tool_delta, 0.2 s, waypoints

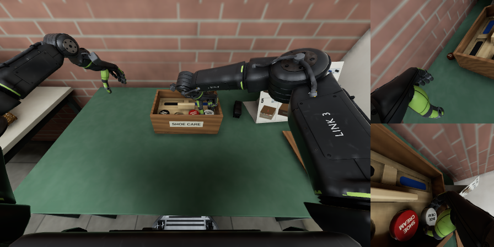R 112 424 445, 28 93 -22, 63 -1 78, 43, tips 15 17 124, 24 74 125, 6 75 126, -10 43 56, -22 42 51. L -329 329 527, 0 100 0, -42 0 -91, 75, tips 15 -2 125, 21 -92 125, 4 -92 125, -13 -92 122, -27 -92 108. Base. Head 0 49. Camera 529, 0 75 66, 100 0 0

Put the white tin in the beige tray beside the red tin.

R500500500500500500498t500499500i500501500m500501500r500500500l500500500 L500500500500500500501t500500500i500500500m500500500r500500500l500498500 B500500500 E499500
